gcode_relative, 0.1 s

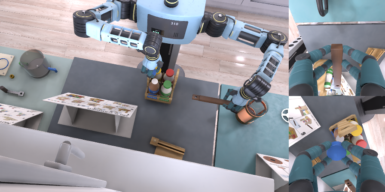R 353 -21 292, 2 4 -100, -89 46 0, 19, tips 19 -18 130, 19 17 130, -19 17 130, -19 -18 130. L 409 371 234, 0 -19 -98, 100 -1 0, 18, tips 18 17 130, 19 -17 129, -19 -16 130, -19 17 130. Base. Camera 881 44 1286, -37 -7 -93, -21 98 1

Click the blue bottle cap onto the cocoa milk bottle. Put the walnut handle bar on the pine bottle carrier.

T1 G91 G1 X-0.6 Y1.6 Z-16.8 A0.1 B0.2 C-0.3 S4.2
T2 G91 G1 X0.0 Y0.0 Z0.0 A0.0 B0.0 C0.0 S2.5
